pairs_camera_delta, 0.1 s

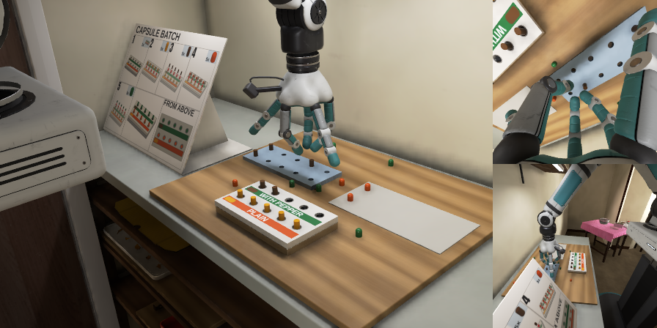R 114 -36 959, 7 91 41, 79 -31 54, 18, tips 0 -17 146, 113 -37 129, 10 13 147, -10 14 147, -110 -35 132. Base. Camera 451, -8 -91 -41

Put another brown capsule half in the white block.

position x=+11 y=-8 z=+18 rotation rx=+0.4 ry=+0.1 rz=-0.2 grip=+1 thumb thumb_x=+0 thumb_y=+0 thumb_z=+0 index index_x=+0 index_y=+0 index_z=+0 middle middle_x=+0 middle_y=+0 middle_z=+0 ring ring_x=+0 ring_y=+0 ring_z=+0 little little_x=-4 little_y=-1 little_z=-4 | base forward=+0 left=+0 turn_left=+0.0
